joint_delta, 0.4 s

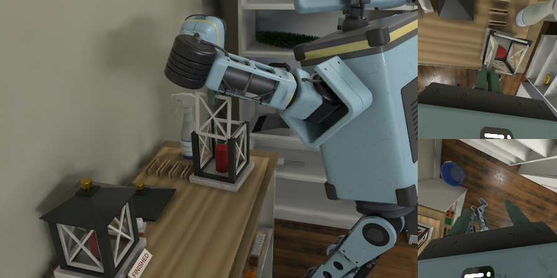R joints 47 117 -22 117 115 -87 44, 301 -503 339, 1 0 -100, -50 -87 0, 77. L joints 147 54 -112 122 112 -87 80, 392 249 326, 4 1 -100, 30 -95 1, 5. Torso joints 469. Base. Camera -410 1116 783, 62 -65 -45, -74 -67 -5

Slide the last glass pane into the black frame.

L474495494472507503476495
